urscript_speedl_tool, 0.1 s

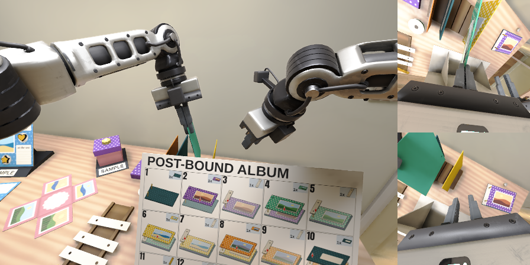R 132 225 350, -14 86 48, 87 -13 47, 22. L -26 209 388, 26 96 -12, 96 -25 7, 1. Base. Camera 1275, 0 49 87, 100 0 0

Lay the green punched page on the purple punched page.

speedl(in_tool([0.078, -0.126, -0.145, -0.04, 0.56, -0.54]), a=5) # right
rq_move(204) # right
speedl(in_tool([-0.061, 0.013, -0.160, -0.43, -0.31, -0.47]), a=5) # left
rq_move(255) # left
set_base([0.000, 0.000, 0.00])
